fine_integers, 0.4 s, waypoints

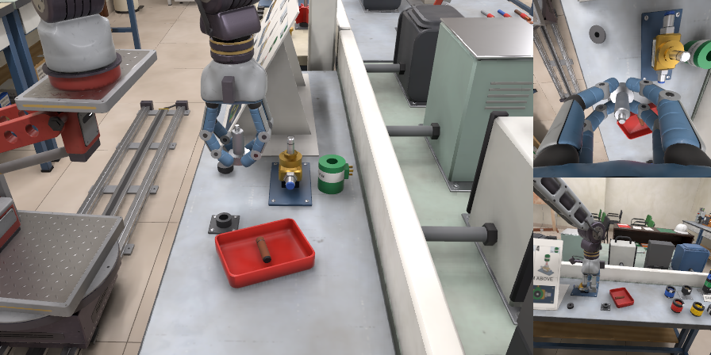R 731 -382 91, 0 -1 -100, 100 2 0, 9, tips 19 -12 146, 18 13 146, -18 13 146, -18 -13 146. Base. Camera 866 -1019 463, -12 83 -54, 99 13 -2
73102,-38233,9110,21926,22374,-45,901,1880,-1181,14612,1842,1320,14586,-1842,1330,14568,-1842,-1318,14592,0,0,0

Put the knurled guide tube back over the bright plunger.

79892,-34814,12082,23279,20950,56,746,1855,-1119,14620,1842,1175,14587,-1842,1251,14572,-1842,-1163,14587,-4,5,2
